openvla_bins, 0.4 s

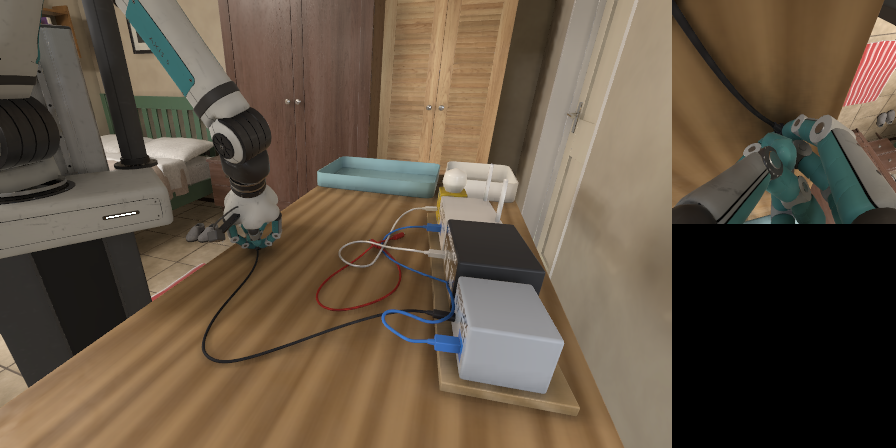R -164 39 676, -8 69 72, -20 -72 67, 24, tips 0 32 89, 8 0 144, -3 -12 124, 9 -14 107, -9 0 144. Base. Camera 1162, 1 -92 -40

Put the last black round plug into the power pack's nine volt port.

128 131 129 128 128 128 51 128 128 128 128 128 128 128 128 128 128 128 128 128 128 128 128 128 128
